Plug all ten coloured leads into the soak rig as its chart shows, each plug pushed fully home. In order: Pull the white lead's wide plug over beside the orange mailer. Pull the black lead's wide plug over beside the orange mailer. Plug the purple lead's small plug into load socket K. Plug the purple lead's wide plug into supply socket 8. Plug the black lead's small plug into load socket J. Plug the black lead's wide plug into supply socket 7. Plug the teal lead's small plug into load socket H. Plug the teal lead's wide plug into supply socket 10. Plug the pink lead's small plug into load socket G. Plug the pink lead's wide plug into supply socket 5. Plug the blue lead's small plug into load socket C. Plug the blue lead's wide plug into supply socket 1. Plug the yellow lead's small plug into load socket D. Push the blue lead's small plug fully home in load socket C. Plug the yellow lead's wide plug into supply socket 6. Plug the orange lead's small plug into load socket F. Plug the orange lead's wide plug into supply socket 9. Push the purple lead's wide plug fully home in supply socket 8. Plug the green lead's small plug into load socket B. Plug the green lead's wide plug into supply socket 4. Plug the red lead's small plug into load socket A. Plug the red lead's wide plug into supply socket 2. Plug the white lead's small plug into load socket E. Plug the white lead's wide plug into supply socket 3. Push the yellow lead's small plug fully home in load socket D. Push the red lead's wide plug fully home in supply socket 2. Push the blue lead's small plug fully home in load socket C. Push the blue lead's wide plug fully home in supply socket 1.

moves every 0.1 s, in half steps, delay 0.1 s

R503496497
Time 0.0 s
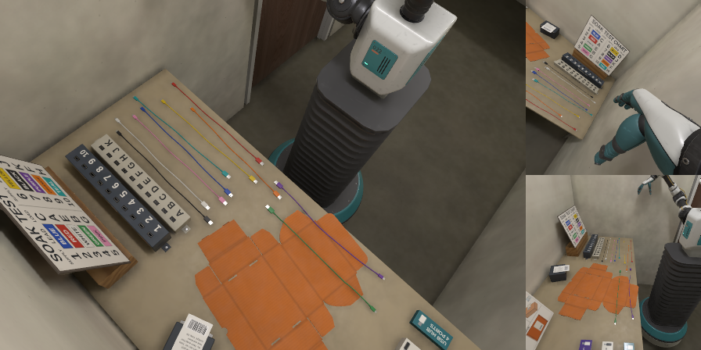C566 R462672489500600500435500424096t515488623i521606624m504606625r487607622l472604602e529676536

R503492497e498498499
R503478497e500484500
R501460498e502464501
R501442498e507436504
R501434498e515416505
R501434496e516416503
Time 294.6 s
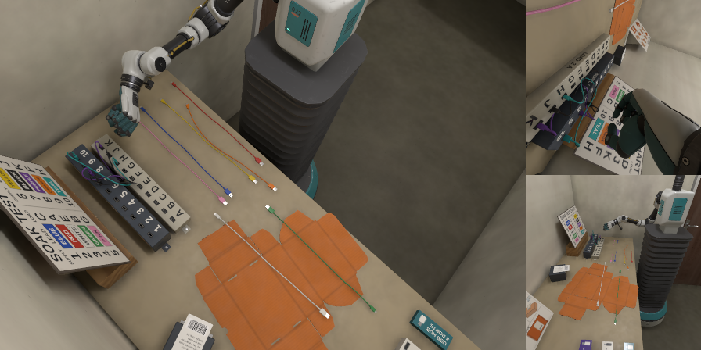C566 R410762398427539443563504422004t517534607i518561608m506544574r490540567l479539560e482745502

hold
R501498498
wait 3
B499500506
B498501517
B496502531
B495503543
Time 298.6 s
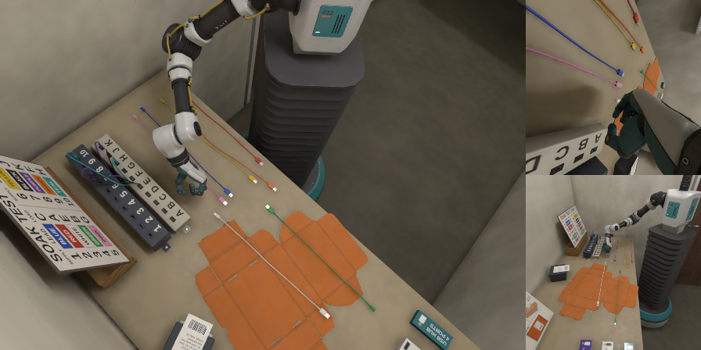C566 R469791358481573434593535512004t517534607i518561608m506544574r490540567l479539560e462731461

R436530593536486515500
R436524593536486512500
R436516593536486512500
R437510595535486511500
R435504596535484511500
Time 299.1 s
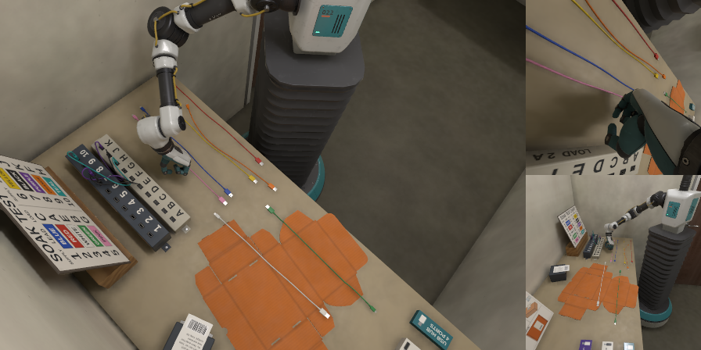C566 R454798380479587454586538533004t517534607i518561608m506544574r490540567l479539560e453720465

R435500596537484510500
R434494594539484509500
R433490592539486509500
R430484592539486509500
R432480591540486507500
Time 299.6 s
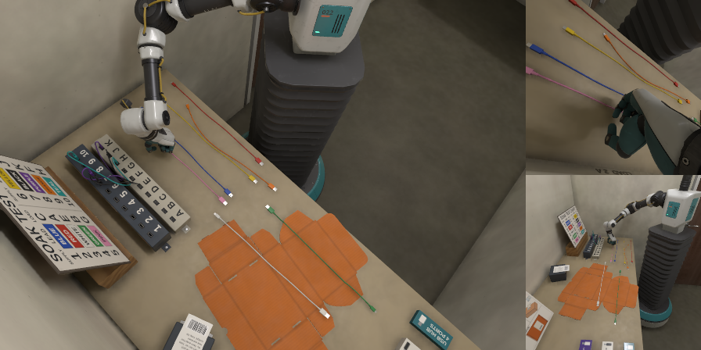C566 R438799403477595478578532554004t517534607i518561608m506544574r490540567l479539560e446707465

R433476592541486505500
R433474592540488503500
R436472593542488502500
R440472593540490500500
R448486583535492499500
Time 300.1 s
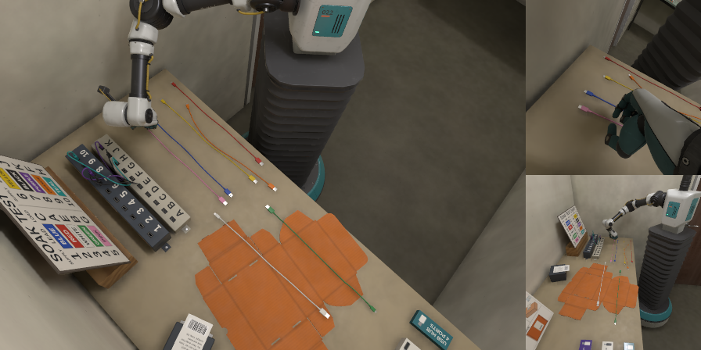C566 R422794426475597506571514570004t517534607i518561608m506544574r490540567l479539560e444702465

R454504570528496499500
R478532543521498499500
R500546519
R513538501504498500500
R510516496
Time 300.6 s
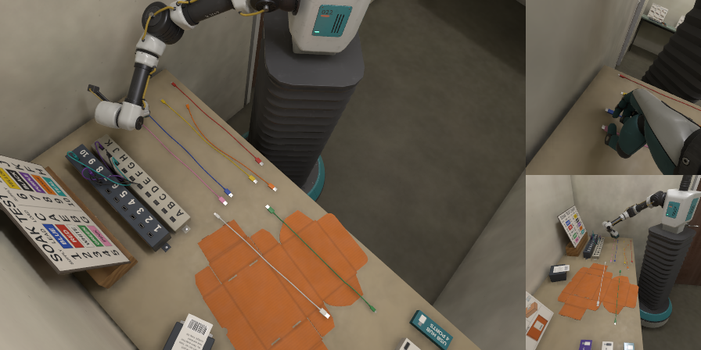C566 R415799438477595522569500573004t517534607i518561608m506544574r490540567l479539560e450715464

hold
hold
hold
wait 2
R504494500
hold
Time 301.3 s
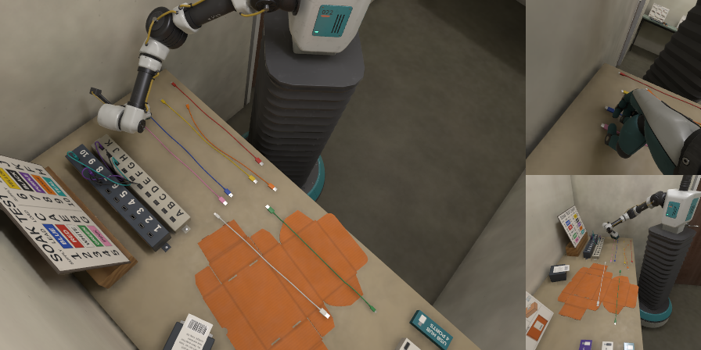C566 R415800438476595522568500573004t517534607i518561608m506544574r490540567l479539560e452719463

R504494500
hold
hold
R506504494
R509514487500502500500
R510520482
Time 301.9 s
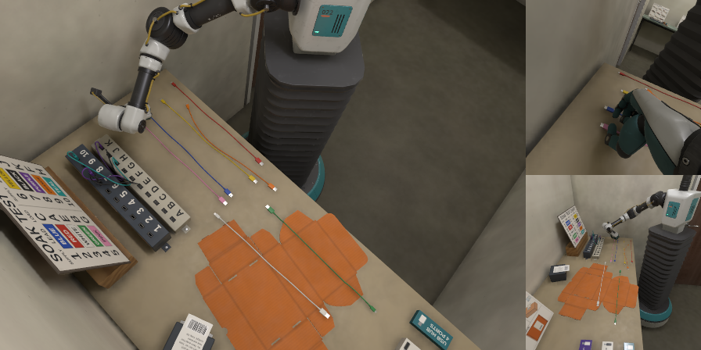C566 R416801437476595522568500573004t517534607i518561608m506544574r490540567l479539560e453719463

R510520482
R507518488
R507516496
R504512500
R503510501
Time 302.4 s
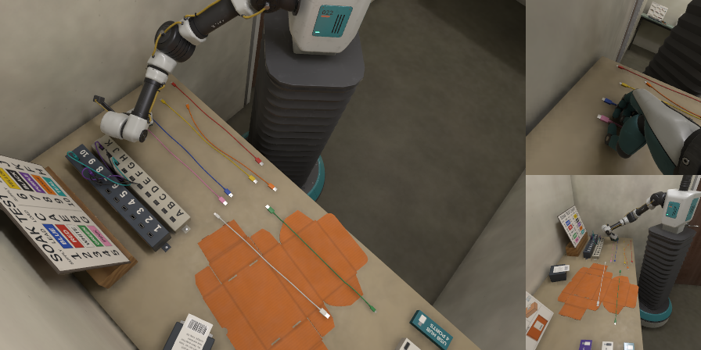C566 R417806434477595523569500573004t517534607i518561608m506544574r490540567l479539560e458727458

R503508501
R503506501
hold
hold
Rt499503501i500496501
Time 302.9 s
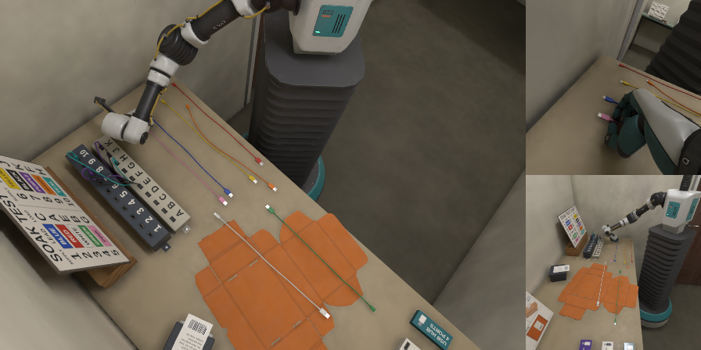C566 R417807434476594522569500573003t518535606i518561607m506544574r490540567l479539560e460728456

hold
Ri500496501
Rt500502500i501496500
Ri501495500
hold
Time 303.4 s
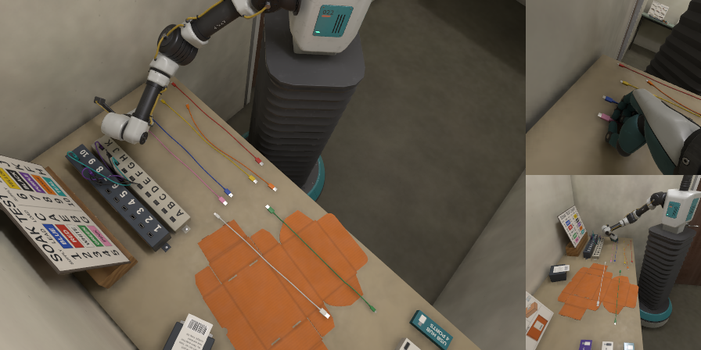C566 R417807434476595522569500573000t518538606i519556607m506544574r490540567l479539560e460728456

Rt499501501i500496501
Rt499498500i499500500r500500499
Rt500502499i500498499m500500499r500500498l500500498
R503504501t500503499i500497499m500500497r500500497
R503500501r500500497l501500497
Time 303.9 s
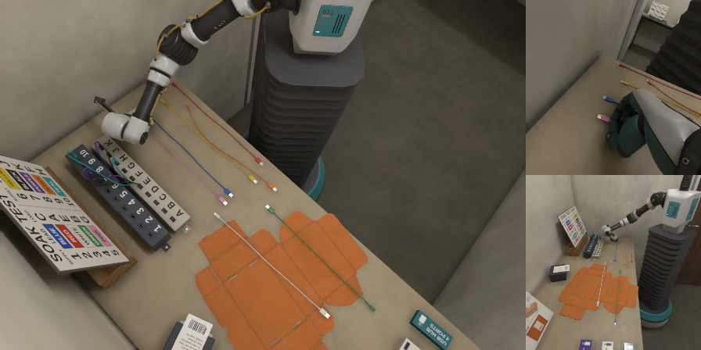C566 R417808434476595523569500573000t518538605i519553607m506544574r490540565l478539559e460728456

R504492500t500504499i500496499m500500497r500500497
R503486501i501496498m500500497r500500497l501501497
R503478501t500506497i501495497m500500497r500500497
R503466501t500504498i501496498m500500497r500500497l500500498
R503458501t500502499i500498499m500500497l500500498
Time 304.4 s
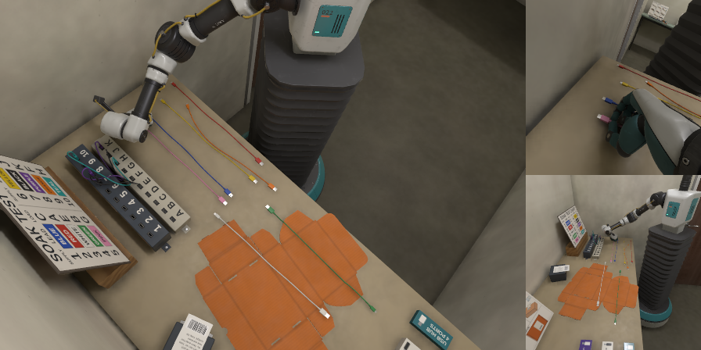C566 R417806434476595522569500573000t518538606i519552608m506544569r490540561l479540555e458727458

R503448501m500500497r500501498l500501498
R503444501l500501499
R503444501m500501500r499502500
R503454501t500503499i500497499
R503468501t500504498i501496498m500501500r500501499
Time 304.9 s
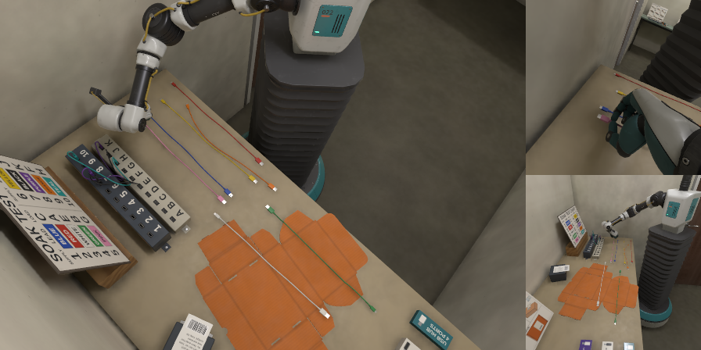C566 R417795434476594522569500573000t518538606i519552608m506544566r490541559l479541553e450716463

Rt500502499i500497499r500501499
Rt500503499
Rm500499501r500500501
hold
hold
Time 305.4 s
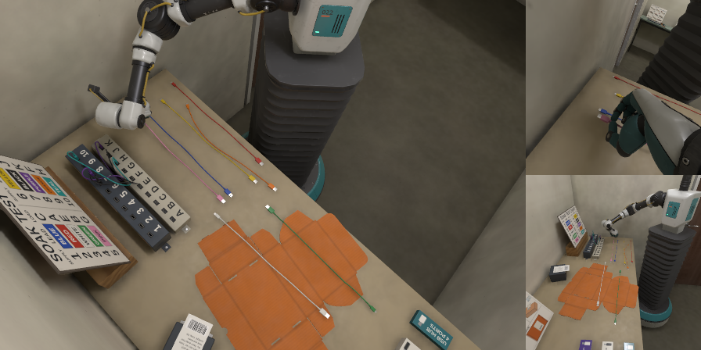C566 R417792434476595522569500573000t518538606i519552608m506544567r490542559l478541553e448711464

R507496481494514506500
R514496463488526510500
R517496449484534512500
R518496446483536511500
R518496446484536508500
R519494448484538508500
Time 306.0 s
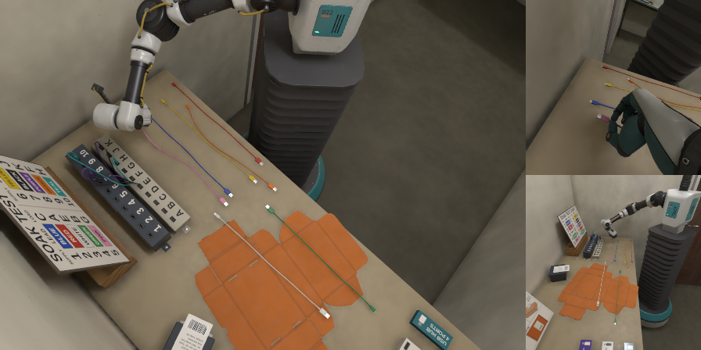C566 R419792426474595519581510558000t518538606i519552608m506544567r490542559l479541553e447710462

R519492448485538507500
R519488448487538506500
R518486446488538503500
R518486446488538503500
R519484445487538501500
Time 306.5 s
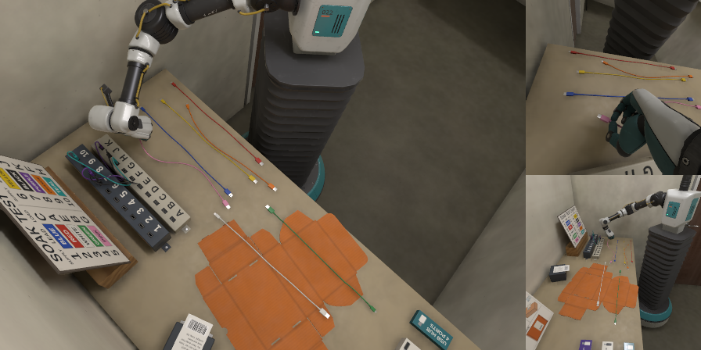C566 R423791414475595517594520529000t518538606i519552608m506544567r490542559l479541553e447709459

R520482447488540500500
R520480447489540498500
R520478447491540496500
R519476445490540495500
R519474445490540495500
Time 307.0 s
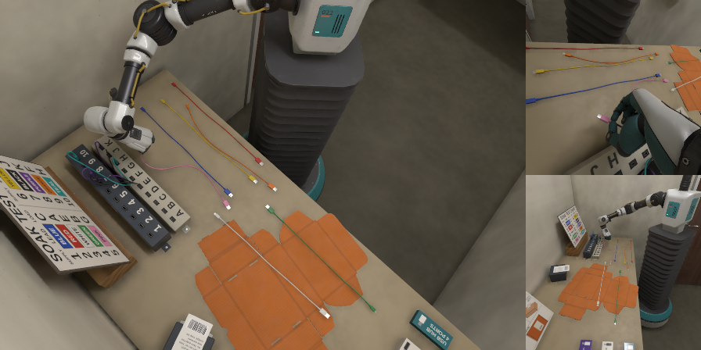C566 R427788401480597516598521496000t518538606i519552608m506544567r490542559l479541553e446708456

R519474445491538494500
R519472445492538491500
R519468445492538491500
R520466447492540488500
R519466448492538488500
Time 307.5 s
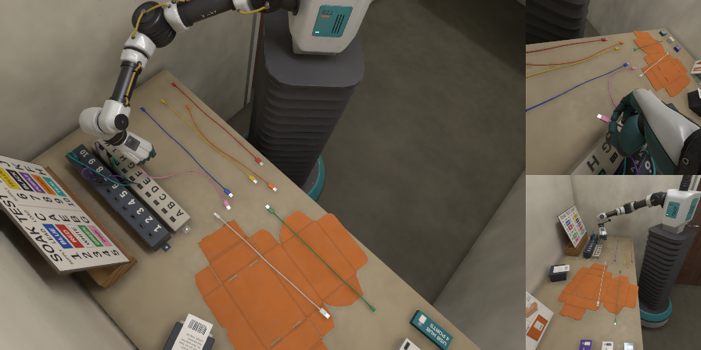C566 R431782388491599514593514465000t518538606i519552608m506544567r490542559l479541553e446706454

R517468452494534487500
R511476469496522493500
R506486487498510497500
hold
R504498502
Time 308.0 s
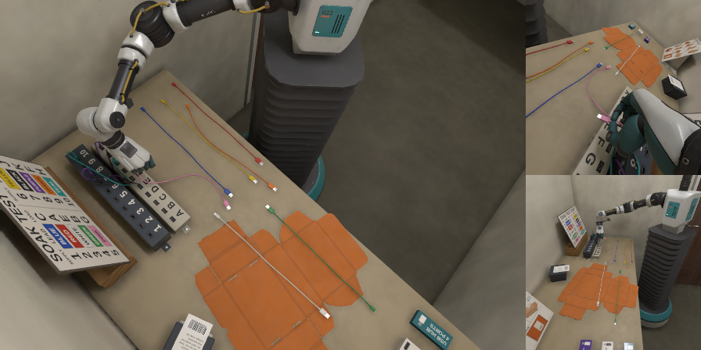C566 R434777378501599511583506444000t518538606i519552608m506544567r490542559l479541553e445705453

R504498502
hold
hold
R502498503
hold
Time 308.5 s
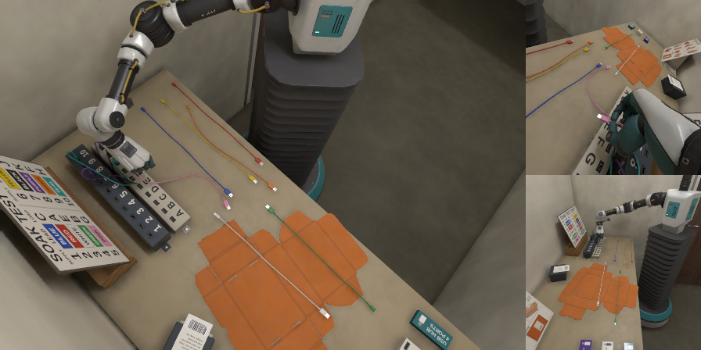C566 R434777378501599511583505444000t518538606i519552608m506544567r490542559l479541553e446705453

hold
R504496502
hold
hold
R504496500
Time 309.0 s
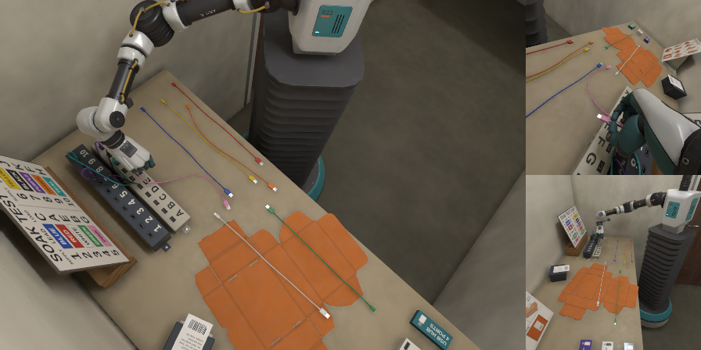C566 R434777379501599511583505445000t518538606i519552608m506544567r490542559l479541553e445704453

hold
R507496496 B500500498
R507496496500498500500 B501500496
R509496492 B501500494
R511496491500496500500 B501500493
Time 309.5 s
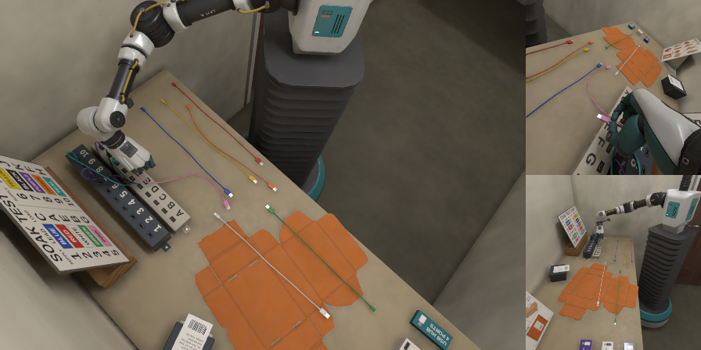C566 R434777379501599511583505444000t518538606i519552608m506544567r490542559l479541553e446705453

R513496487 B501500492
R514496488500496500500 B502500491
R516496484500496500500 B502501490
R517496482500494500500 B502501489
R521496478500494500500 B502500488
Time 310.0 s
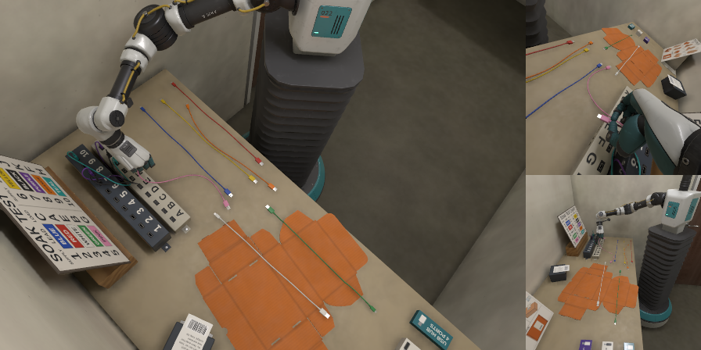C566 R434777379501599511583505444000t518538606i519552608m506544567r490542559l479541553e447709453

R521496478498494501500 B503500486
R521498478501494502500 B503500485
R521498475501494502500 B503500484
R526496471500492500500 B503500483
R525496471500492500500 B503501482
